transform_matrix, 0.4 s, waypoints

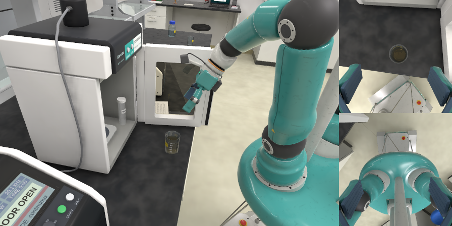R 303 11 1266, 0 0 -100, 0 -100 0, 96. L 340 318 1052, 23 46 -86, 76 -63 -14, 96. Camera -169 746 1444, 68 -49 -54, -55 -83 5
right matrix: 1.000 0.001 0.000 0.303 0.001 -1.000 0.000 0.011 0.000 0.000 -1.000 1.266; gripper: 0.096
left matrix: 0.607 0.761 0.229 0.340 0.622 -0.635 0.458 0.318 0.494 -0.136 -0.859 1.052; gripper: 0.096

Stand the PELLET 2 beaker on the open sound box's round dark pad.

right matrix: 1.000 0.001 0.000 0.304 0.001 -1.000 0.000 0.011 0.000 0.000 -1.000 1.266
left matrix: 0.220 0.959 0.180 0.344 0.688 -0.284 0.667 0.297 0.691 -0.023 -0.723 0.957
